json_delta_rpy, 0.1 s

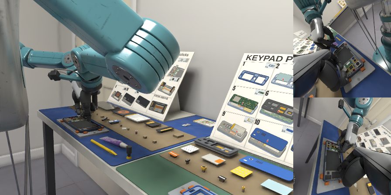R 332 -8 41, 0 0 -100, 57 82 0, 0, tips 22 44 81, 17 48 124, 6 44 74. L 353 106 13, 0 -2 -100, -1 100 -2, 2, tips 18 -33 106, 19 -58 108, 7 -43 69. Base. Camera 24 -680 252, 61 77 -19, 78 -62 4

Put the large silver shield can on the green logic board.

{"left": {"position": {"x": -0.8, "y": -0.9, "z": -3.1}, "rotation": {"roll": 0.0, "pitch": 0.0, "yaw": -0.5}, "grip": 0.00}}
